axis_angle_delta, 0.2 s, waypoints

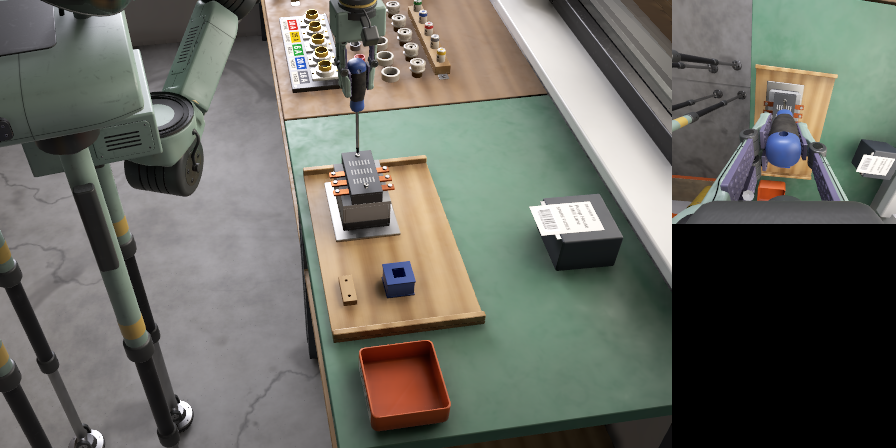R 580 -17 277, 0 0 -100, 100 -4 0, 31. Base. Camera 219 -1094 1012, 20 69 -69, 96 -30 -1

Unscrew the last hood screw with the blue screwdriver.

position: -0.1 0.2 0.1; rotation: 0.00 0.00 -1.00 31.0; gripper: 2.2
